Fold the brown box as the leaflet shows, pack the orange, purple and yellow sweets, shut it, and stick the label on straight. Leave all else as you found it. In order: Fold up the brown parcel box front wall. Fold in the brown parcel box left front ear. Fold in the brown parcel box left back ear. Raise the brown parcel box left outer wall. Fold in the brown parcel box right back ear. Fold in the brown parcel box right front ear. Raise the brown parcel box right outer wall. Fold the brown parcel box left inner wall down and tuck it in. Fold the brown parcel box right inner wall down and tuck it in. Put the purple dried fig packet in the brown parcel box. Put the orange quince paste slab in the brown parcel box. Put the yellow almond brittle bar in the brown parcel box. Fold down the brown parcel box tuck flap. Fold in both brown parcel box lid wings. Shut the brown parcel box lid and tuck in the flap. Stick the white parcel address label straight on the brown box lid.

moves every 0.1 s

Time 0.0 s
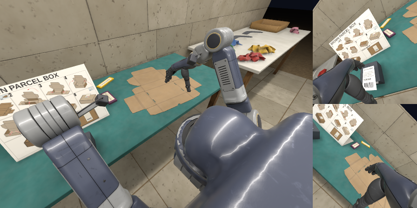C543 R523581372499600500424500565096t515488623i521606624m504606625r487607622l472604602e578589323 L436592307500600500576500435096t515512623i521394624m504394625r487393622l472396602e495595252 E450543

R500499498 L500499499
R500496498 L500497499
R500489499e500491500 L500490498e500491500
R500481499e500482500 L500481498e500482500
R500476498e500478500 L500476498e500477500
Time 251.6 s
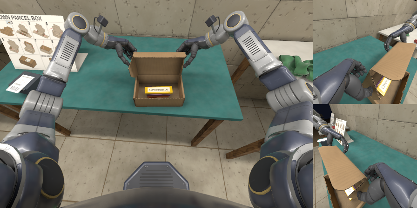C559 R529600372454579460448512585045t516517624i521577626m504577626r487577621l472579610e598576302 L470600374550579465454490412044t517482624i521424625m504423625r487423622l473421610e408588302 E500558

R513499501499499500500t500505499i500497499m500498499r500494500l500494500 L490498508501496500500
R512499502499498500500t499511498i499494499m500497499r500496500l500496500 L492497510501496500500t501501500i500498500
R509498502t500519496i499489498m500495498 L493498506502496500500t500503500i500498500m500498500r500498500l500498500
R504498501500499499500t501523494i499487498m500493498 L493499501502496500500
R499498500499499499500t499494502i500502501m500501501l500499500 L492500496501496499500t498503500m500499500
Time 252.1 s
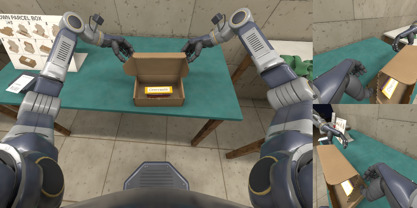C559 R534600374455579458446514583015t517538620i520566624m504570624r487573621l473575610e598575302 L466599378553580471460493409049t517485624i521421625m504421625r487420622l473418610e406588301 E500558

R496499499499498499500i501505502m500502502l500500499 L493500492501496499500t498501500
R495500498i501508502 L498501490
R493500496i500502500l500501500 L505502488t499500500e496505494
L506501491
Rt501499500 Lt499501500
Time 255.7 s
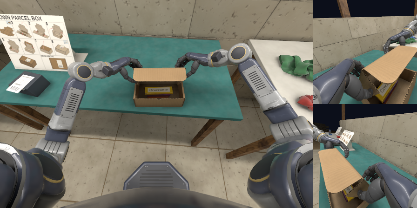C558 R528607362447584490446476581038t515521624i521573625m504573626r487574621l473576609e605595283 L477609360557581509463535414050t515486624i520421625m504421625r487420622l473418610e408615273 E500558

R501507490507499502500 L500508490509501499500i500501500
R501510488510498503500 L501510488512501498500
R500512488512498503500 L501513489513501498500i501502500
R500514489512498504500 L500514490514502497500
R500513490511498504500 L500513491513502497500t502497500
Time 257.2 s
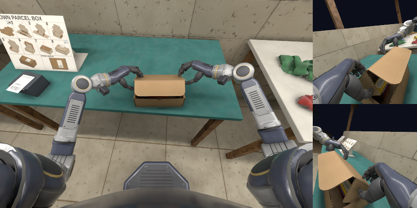C558 R533612359442581507445455570034t515523624i521571626m504573626r487574621l473576609e601609269 L476615355559580514451549428051t515486624i521419625m504420625r487419622l473418610e414622262 E500558

R514494528500494494500t500499500i500502500e508473534 L498496501490510507500
R509497539500492490500e501466547 L498496502491510507500t502500500i500503500r500499500
R505498539501492489500e494467547 L497497502491510507500
R503499533501493490500t500503500i500497500m500495499r500497500l500497500e490472539 L497496501490509507500t499502501i500501501m500498500r500498500l500498500
R496502525501496491500t500512500i500488500m500487500r500488500l500489500e488480530 L499494499490504509500
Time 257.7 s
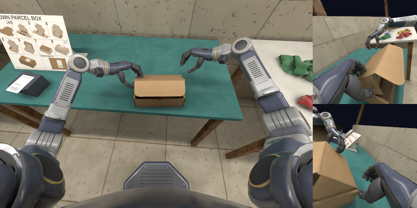C559 R537612376455589500430464562035t515522624i521572626m504572626r487573621l473575609e601593290 L474614355549586490434530431053t517486624i521418625m504418625r487418622l473417609e404609278 E500558

R487507520501498491500t500507499i500496499m500497499r500493500l500493500e487485524 L502492497490499512500t498503500i500500501m500498500r500497500
R479512521502500489500t500501500i500498500m500498500r500499500l500499500e482486526 L504492497489497514500t499502500l500498500
R473515525502500487500t500503500i500496500m500496500r500496500l500495500e476483529 L504492497489496514500t499503500i500499500m500498500r500497500l500499501
R467515520501498490500t500502500i500496500m500495500e472486527 L504492497489496513500
R462513512501497495500t500504500i500494500m500495500e472493522 L503492497489496513500t500503500i500498500m500498500r500498500
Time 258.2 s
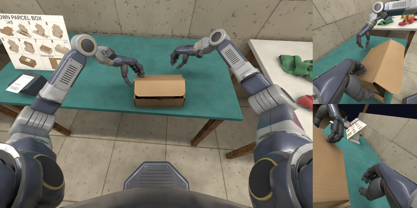C559 R524619389473596500421478558017t515531624i521562625m504562625r487562622l472564610e590584304 L475610353526592472435495424060t515491625i521416626m504415625r487415622l473414610e401595291 E500558

R459511504500496498500t500505499i500496499m500498499 L504492497489496514500i500498500m500498500l500498500
R458510500500495500500t501514495i500492497m501496498 L504492497490496514500t500504500i500496500m500496500r500497500l500495499e507469525
R457509499500495501500t500501500i500499500m500499500 L503493498491497512500i500495500r500497500
R457509498499495501500t500506498i500497499m500498499 L502494499491498511500t500504500i500495499m500496500r500496500l500496499
R464508496499495500500t501508497i500495499m500497499 L502494499491498510500t500504500i500494499m500496500r500496500l500497499
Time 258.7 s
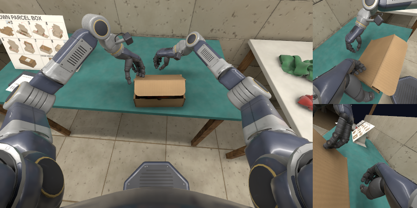C559 R501625390474596496416479551005t516539622i521557624m504559624r487561622l473563609e574584312 L476606352507589456444467424071t515495625i521410625m504409625r487410622l473409608e404580303 E500558

R474507495500496500500t500497501i500502500m500501500 L502494498492498510500t500505500m500496500r500495500l499496499
R486507491t500499501i500501501m500500501 L503495498492498511500t500505500i500497500m500495500r500495500l499496498
R494507487t499491504i500505502m500503502 L503495498492498511500t500503500m500497500r500497500
R499505488500500501500i500503501e507505496 L504497497495492508500m500499500
R500504490 L505499496499485504500t500499500i500502501m500502500r500501500l500498499
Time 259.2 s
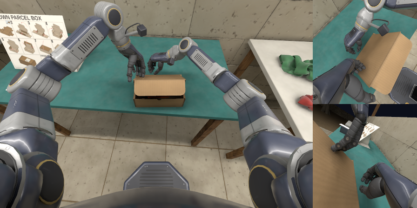C559 R495629385473596495415479548011t515534625i521560625m504560626r487561622l473563609e572586312 L477603351498584445460449424081t515501625i521406625m504403625r487405622l473408608e411571310 E500558

Rt500498500 L505500496501482503500t500497500i500504500m500501500
L505500496501482503500t500491501i500506501m500503501e499497500
L505500496501482503500t501485500i500509500m500505500e499496500
L505500495501482503500t501486500m500506500r500501500
L504502495506488502500t500495500i500502500
